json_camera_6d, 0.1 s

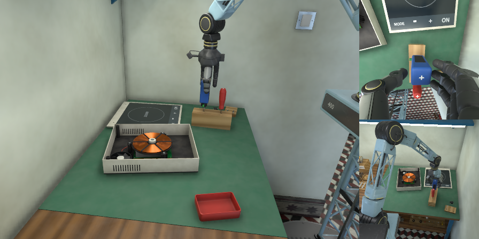R 132 -160 1171, -1 87 50, 20 -48 85, 58, tips 0 -41 175, 30 41 178, 0 41 178, -30 41 178. Base. Camera 557, 4 -90 -43
{"arm": {"position": [0.132, -0.160, 1.171], "rotation": [-0.979, -0.111, 0.170, 0.203, -0.483, 0.852], "gripper": 0.058, "thumb": [0.000, -0.041, 0.175], "index": [0.030, 0.041, 0.178], "middle": [0.000, 0.041, 0.178], "ring": [-0.030, 0.041, 0.178]}, "base": [0.000, 0.000, 0.000]}

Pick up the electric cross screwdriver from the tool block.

{"arm": {"position": [0.131, -0.125, 1.188], "rotation": [-0.979, -0.113, 0.170, 0.203, -0.484, 0.851], "gripper": 0.055, "thumb": [0.000, -0.037, 0.176], "index": [0.030, 0.038, 0.178], "middle": [0.000, 0.038, 0.178], "ring": [-0.030, 0.038, 0.178]}, "base": [0.000, 0.000, 0.000]}
